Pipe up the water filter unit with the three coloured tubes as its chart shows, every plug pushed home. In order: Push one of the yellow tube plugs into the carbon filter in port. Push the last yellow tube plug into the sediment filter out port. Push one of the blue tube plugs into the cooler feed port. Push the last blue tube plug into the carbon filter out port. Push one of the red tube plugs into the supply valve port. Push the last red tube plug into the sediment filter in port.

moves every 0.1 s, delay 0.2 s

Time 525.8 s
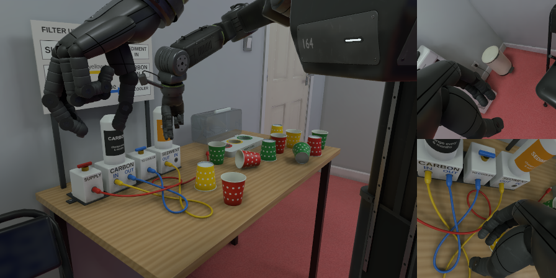C516 R476554456508591458484542589024t513521605i520558605m505558605r492534556l482532550e530476501 L472516328500600500590500543023t513479604i520443605m506443605r492466555l482467550e519438276

B489455440
B488452434
B487448429
B486445424
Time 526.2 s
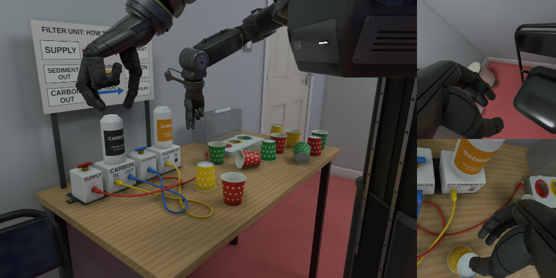C516 R492554491501591458499542591024t513521605i520558605m505558605r492534556l482532550e552476525 L467517365500600500596500527023t513479604i520443605m506443605r492466555l482467550e504438305

B485442421
B484440418
B484437415
B483436413
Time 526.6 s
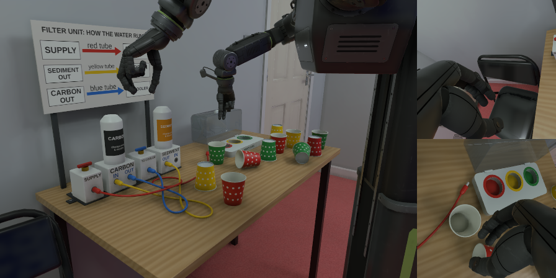C516 R522554532491590458519543588024t513521605i520558605m505558605r492534556l482532550e589476552 L469516415500600500600500505023t513479604i520443605m506443605r492466555l482467550e492438348

B483435412
B482435412
B482436412
B483437412
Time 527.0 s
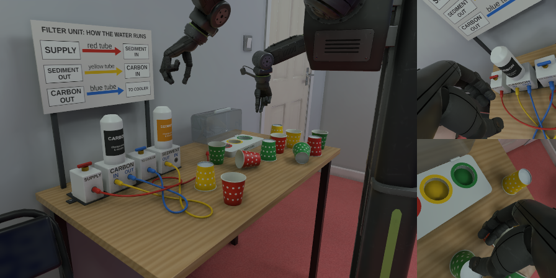C516 R566554568481590462541543581024t513521605i520558605m505558605r492534556l482532550e635475571 L486516469500600500598500480023t513479604i520443605m506443605r492466555l482467550e491438398

B484437414
B484438417
B484441420
B485444423
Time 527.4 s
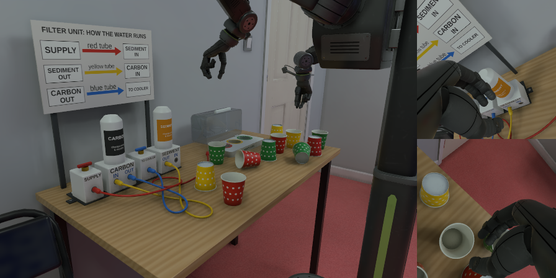C516 R616554592472590468559543568024t513521605i520558605m505558605r492534556l482532550e684476578 L514516515500600500590500456023t513479604i520443605m506443605r492466555l482467550e501438445

B487447427
B488450432
B489454438
B490459444
